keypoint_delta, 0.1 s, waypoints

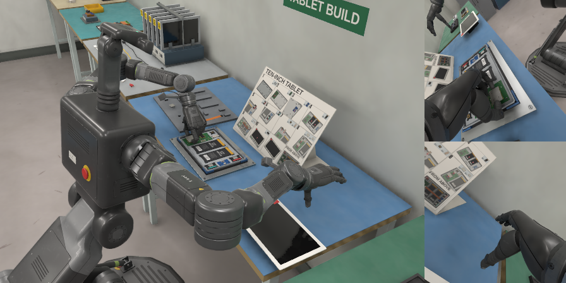R 332 773 923, 37 91 20, 72 -42 55, 96, tips 15 -12 123, 21 106 124, 4 106 125, -13 107 122, -28 104 102. L -79 858 1328, -6 100 6, -48 -8 88, 19, tips 17 -23 107, 17 -69 109, 7 -45 65, -10 -42 57, -22 -41 52. Base. Camera 878, 0 55 84, 100 -1 0

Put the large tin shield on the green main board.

R500500500t500500500 L499502499509502488494499515t501496498i501506498m500500500r500500500l501501501
